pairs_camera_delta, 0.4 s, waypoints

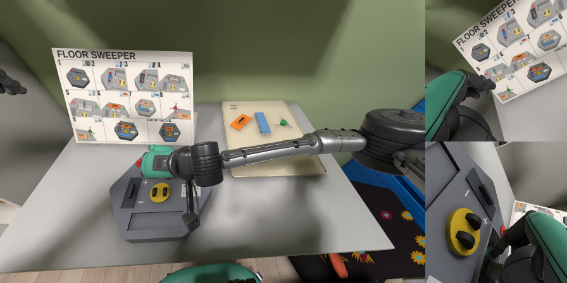R -138 78 448, -12 18 98, -99 -7 -11, 0, tips 16 38 124, 17 55 125, 6 46 63, -10 43 55, -22 42 51. L -356 -55 255, -2 66 75, 13 75 -65, 96, tips 15 12 123, 21 -106 124, 4 -106 125, -13 -107 122, -28 -104 102. Base. Head -7 37. Camera 448, 2 -66 -75

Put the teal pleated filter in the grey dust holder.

R: position x=+0 y=+3 z=+4 rotation rx=+0.0 ry=+0.0 rz=+0.1 grip=+1 thumb thumb_x=+0 thumb_y=-1 thumb_z=+0 index index_x=+0 index_y=+1 index_z=+0 middle middle_x=+0 middle_y=-1 middle_z=+1 ring ring_x=+0 ring_y=+0 ring_z=+0 little little_x=+1 little_y=-1 little_z=+1 | L: position x=+0 y=+0 z=+0
